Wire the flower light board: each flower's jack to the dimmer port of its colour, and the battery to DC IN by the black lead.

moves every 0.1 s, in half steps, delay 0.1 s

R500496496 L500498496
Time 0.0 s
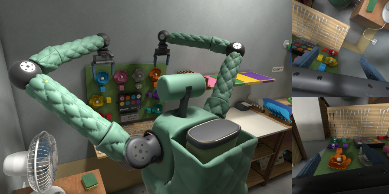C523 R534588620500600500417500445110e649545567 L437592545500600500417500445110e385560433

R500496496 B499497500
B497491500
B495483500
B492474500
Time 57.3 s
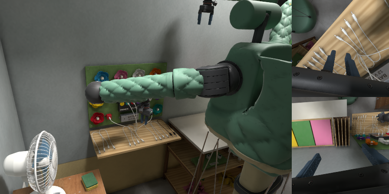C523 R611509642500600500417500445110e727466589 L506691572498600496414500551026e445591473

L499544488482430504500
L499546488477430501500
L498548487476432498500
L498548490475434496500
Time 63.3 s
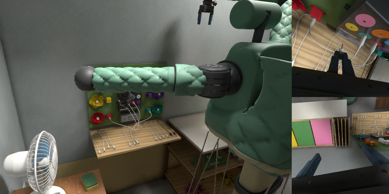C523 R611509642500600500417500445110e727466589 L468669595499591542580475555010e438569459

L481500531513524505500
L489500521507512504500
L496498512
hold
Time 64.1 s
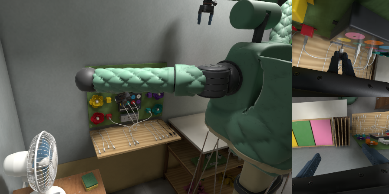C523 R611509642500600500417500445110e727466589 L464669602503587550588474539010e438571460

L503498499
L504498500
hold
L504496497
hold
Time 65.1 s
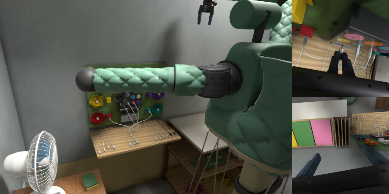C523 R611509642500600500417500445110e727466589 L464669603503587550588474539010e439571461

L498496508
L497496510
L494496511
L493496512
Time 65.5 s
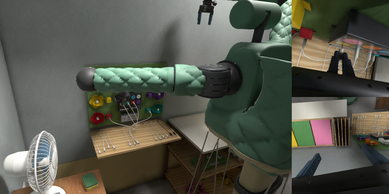C523 R611509643500600500417500445110e727466589 L463669605503587550588474539010e439571463

L495496513
L495496513
L495496513503500499500e505502525
L494498515
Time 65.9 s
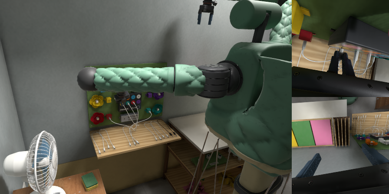C523 R611509642500600500417500445110e727466589 L462669607503587549588474539010e439571465

L494498515
L495496513
hold
hold
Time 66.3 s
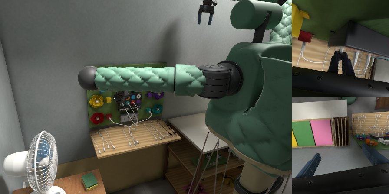C523 R611509642500600500417500445110e727466590 L461669608504587549588473539010e440570466

L498498504
L502498496
L503498495
L505496496
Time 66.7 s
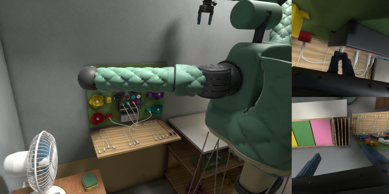C523 R611509643500600500417500445110e726466590 L461669608504587549588473539010e439571465

hold
hold
hold
hold
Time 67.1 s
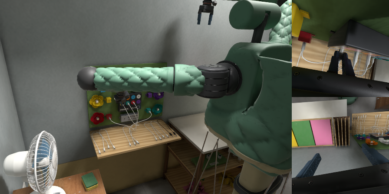C523 R611509643500600500417500445110e727466589 L462669608504587550588474539010e439571465

L504496497
hold
hold
L502496496
L502496496500500500512
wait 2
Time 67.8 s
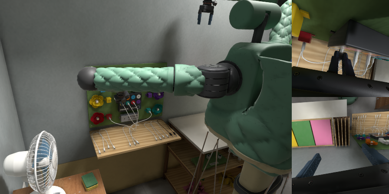C523 R611509642500600500417500445110e727466589 L462669608504587550588474539010e439571465

hold
L502496496
L509494487
L517488473
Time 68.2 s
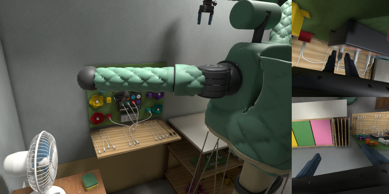C523 R611509642500600500417500445110e727466589 L462669607504587550588474539022e439570465

L534476457497494496500
L554466445494486490506
L575462445488472480500e497488485
L586464453482458470500e500492504
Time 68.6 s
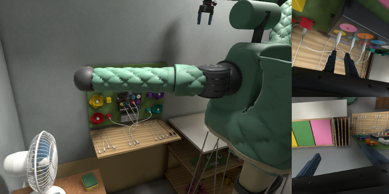C523 R611509643500600500417500445110e727466589 L469665599504587548585472544022e438569457

L594468464478450465500e502496522
L598476473476448464500e504502534
L598484482472448467500e508508552
L597492488470448471500e511506565
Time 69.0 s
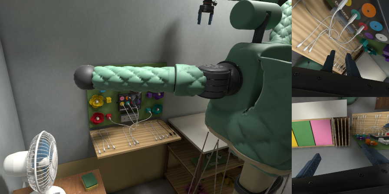C523 R611509642500600500417500445110e727466589 L491658590512593535551464578028e438567458

L598502491469444474500
L599506494467444478500
L596514499467446482500
L594520503466444484500e529524595
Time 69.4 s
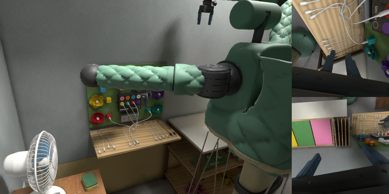C523 R611509643500600500417500445110e727466589 L512659588518597518507480598028e440569471

L590530505465444488500e535524600
L588536506464444492500e538532598
L584542509463444496500e545536599
L578546510464444499500e548534596
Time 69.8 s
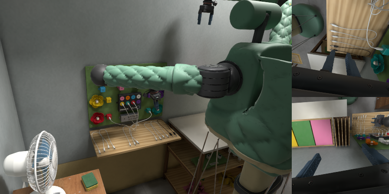C523 R611509643500600500417500445110e727466589 L532667590521598500465508593028e447574491

L577552509462444503500
L570556508463444505500
L568558509464444508500
L565564510464446512500e567548583
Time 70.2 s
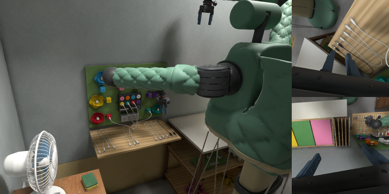C523 R612510643500600500417500445110e727466589 L548679593522596481430529565028e458581510

L562568511465446515500e572548582
L556568510464446517500e572552573
L552570510465446520500e574558565
L550574509465448522500e577560559
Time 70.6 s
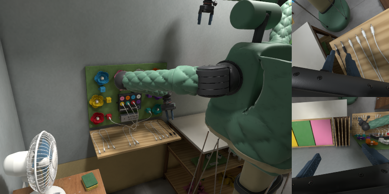C523 R612509643500600500417500445110e727466589 L560692595522591466409532527028e472591526

L540570506467452523500e577556555
L534568505466454525500e578554549
L524558502472458523500e570550540
L515546501478466520500e557542528
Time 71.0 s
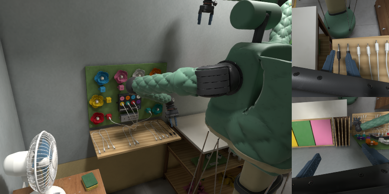C523 R611509643500600500417500445110e727466589 L570710597522583449403513480028e488602537

L507530499483476514500e543532521
L504518497488484510500
L500508496495492504500
hold
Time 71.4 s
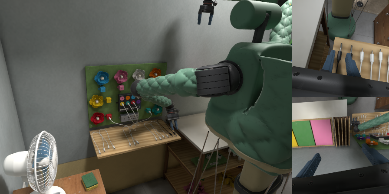C523 R611509643500600500417500445110e727466589 L572717598523579443407500463028e495608540

L499498497
hold
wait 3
L497496496
hold
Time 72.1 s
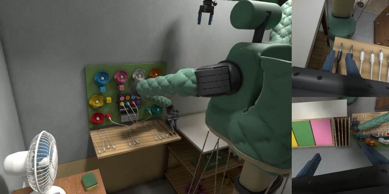C523 R612509643500600500417500445110e727466589 L572717598523579443407501463028e495608540

hold
hold
hold
L501510498499500502500
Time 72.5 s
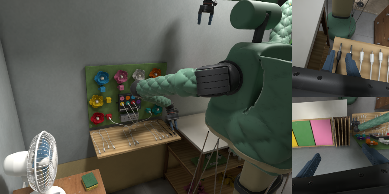C523 R611509643500600500417500445110e727466589 L572717597523579443407501463028e495608540

L499524497499502502500
L499530497
L498528499
L499520497
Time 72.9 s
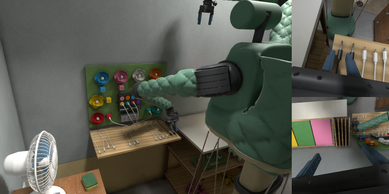C523 R612509643500600500417500445110e727466589 L572723598522579442407500463028e497611540

L499510497
L500504496
hold
L499496497
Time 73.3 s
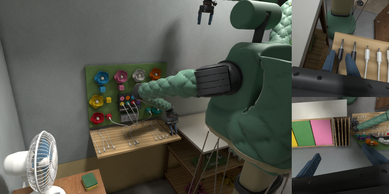C523 R611509643500600500417500445110e727466589 L572725597522579443407500463028e499614540

L500496500500500500472
hold
hold
hold
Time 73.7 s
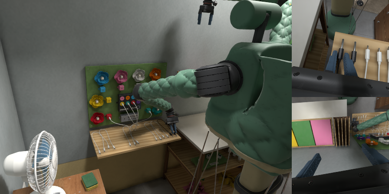C523 R611509643500600500417500445110e727466589 L572725598522579442407500463013e499614540

hold
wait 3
L490480497
L481464497503504499500e491480504
L470456500513520493500e479468500
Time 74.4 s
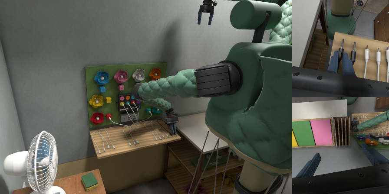C523 R611510643500600500417500445110e727466589 L571724598522579442407500463012e498613540

L463452501524538485500e469462495
L456446501531554480500
L454444500534562479500
L454448500535562482500e455456478
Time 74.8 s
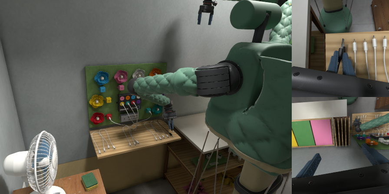C523 R611509643500600500417500445110e727466589 L563714598516586451401513490012e488603537

L451450499534564484500e454452475
L449450498533568486500e454454471
L449452498533568488500e456458467
L447454497534568491500e455458462
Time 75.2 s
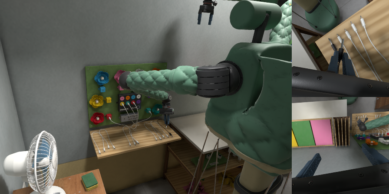C523 R611509643500600500417500445110e727466589 L553703599508595468412521542012e477591531

L446456496532570495500e457458461
L446458496530570498500e460460460
L445460498530570503500e458458455
L443462497530570507500e464460458
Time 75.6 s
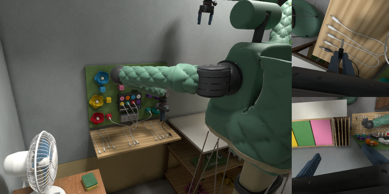C523 R611509643500600500417500445110e727466589 L543695599502599487442511580012e465580521

L440464497530570512500e465458456
L439468499528570515500e468456458
L436470500527570521500e473462461
L437472503524566527500e479460468
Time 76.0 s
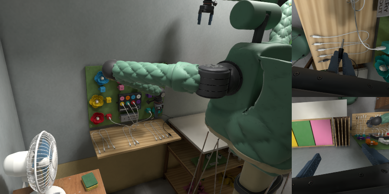C523 R611510643500600500417500445110e727466589 L528687599495599514499486599012e457570510

L437478507521564529500e486462479
Re479504509 L439482513518564535500e491470484
Re481496510 L441484516516562538500e487500473
L441488521514560542500e488514476
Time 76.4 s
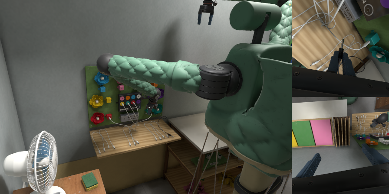C523 R611509643500600500417500445110e727467589 L514682601486592536551476583012e452561503

L443494526512554541500e492522482
L454494530508544536500e499518497
L465498531505536532500
L478496529506524523500e508504518
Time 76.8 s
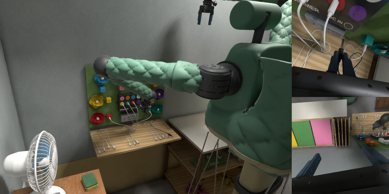C523 R611510643500600500417500445110e727466589 L504681607478584550582488556012e450564498

L486502517504514514500e506520510
L492498507501508507500e503512506
L498498499
hold
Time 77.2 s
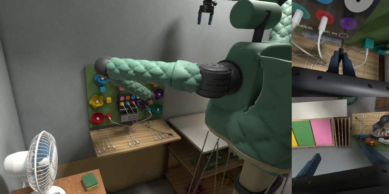C523 R611509643500600500417500445110e727466589 L499681613475579556591501540012e450564499

hold
hold
L497498501501498498500
L495498504501496498500
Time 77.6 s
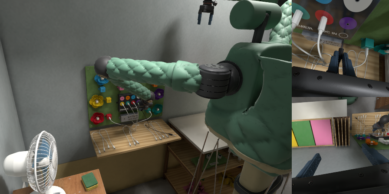C523 R611509643500600500417500445110e727466589 L499681613475579556591501540012e450564499

L495498504
L495498504
L494498508
L494496511
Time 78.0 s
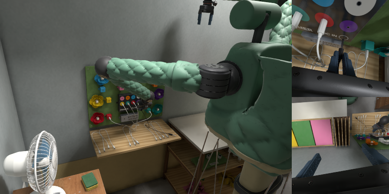C523 R611510643500600500417500445110e727466589 L498682614474579556591500542012e451565500

L493496512
L492496514
L492498514
L491496516
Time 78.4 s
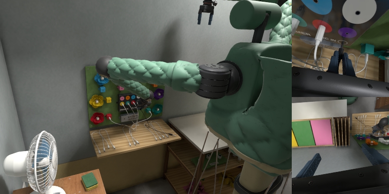C523 R611509643500600500417500445110e727466589 L496682618474579555591500542012e452565502

L490496519
L489496521
L490496519503500499500
L490498519
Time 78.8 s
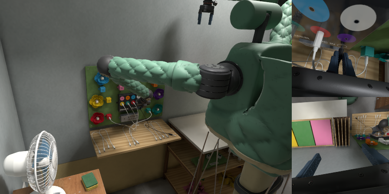C523 R611509642500600500417500445110e727466589 L495681620475580554591500542012e453564504

L492498514
L493498512
hold
hold
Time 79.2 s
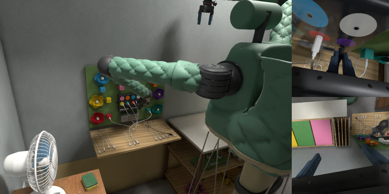C523 R611509643500600500417500445110e727466589 L494681622475580555591500542012e453564505

L494498511
L492498514
hold
hold
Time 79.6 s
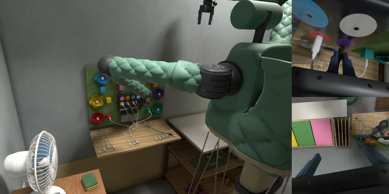C523 R612509642500600500417500445110e727466589 L494681622475580554591500542012e453564505

hold
L497498505
L500498496
L501496494
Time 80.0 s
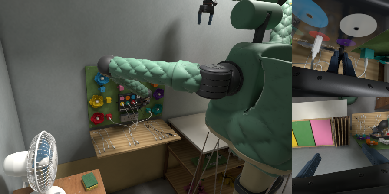C523 R611510643500600500417500445110e726466589 L494682622475580555591499542012e453564505

L503496495
hold
hold
hold
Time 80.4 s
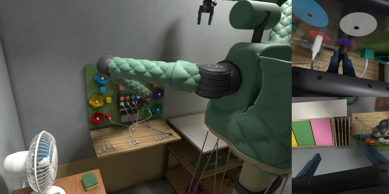C523 R611510643500600500417500445110e727466589 L494682622475579555591500542012e453564504

hold
L499496497
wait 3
L500496496500500500510
hold
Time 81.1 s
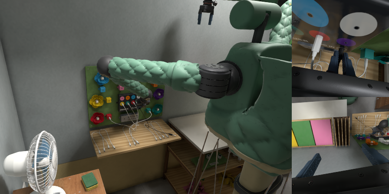C523 R611509643500600500417500445110e727466589 L494682622475579555591499542012e453564504

hold
hold
hold
L506494485
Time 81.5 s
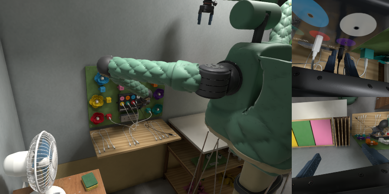C523 R611509643500600500417500445110e727466589 L495681622475580555591500542022e453564504

L514488469
L529482450498492499500
L542478434493480496506
L553480431487462491500
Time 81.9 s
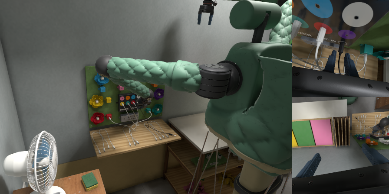C523 R611510643500600500417500445110e727466589 L498679616474580554590499544022e451564501

L559484436481446485500
L563490445478436481500e525510547
L560494455480434478500
L557498465483432477500
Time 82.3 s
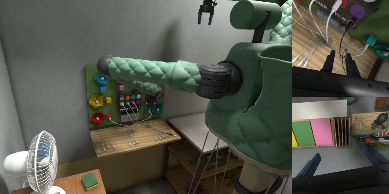C523 R612509642500600500417500445110e727466589 L510676602466588532568499574028e453564505

L557502469486430475500
L555504473491428475500e519548524
L553506478495430479500e514544517
L552508483499430481500e517550516
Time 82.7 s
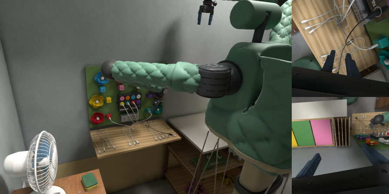C523 R611510643500600500417500445110e727466589 L522677596473596506521499598028e456572509

L552512487501428482500e515554510
L548514492503428486500e514552508
L547518493503428490500e516554509
L546520495503426495500e518552512
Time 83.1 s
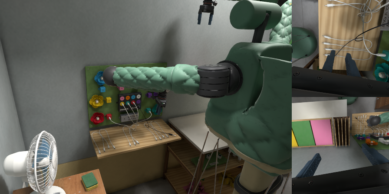C523 R611509643500600500417500445110e727466589 L534680593486599495467500595028e459582511

L544520494502424496500e523548517
L541522495499426502500
L540524497495426504500
L538528497491426504500
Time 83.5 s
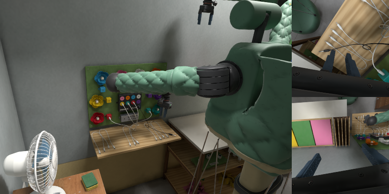C523 R611509643500600500417500445110e727466589 L543685593492599490422500562028e463591513

L537528499489428503500
L532530499485430503500e535548523
L532532499481428501500e536548522
L530536498479430498500e535554512
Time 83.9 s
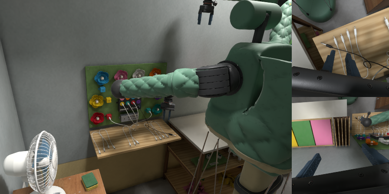C523 R612509643500600500417500445110e727466589 L552692593498597477401501511028e469602517

L529540497476430494500e532558504
L524540497475432491500
L524542497475434487500
L522546496477436483500
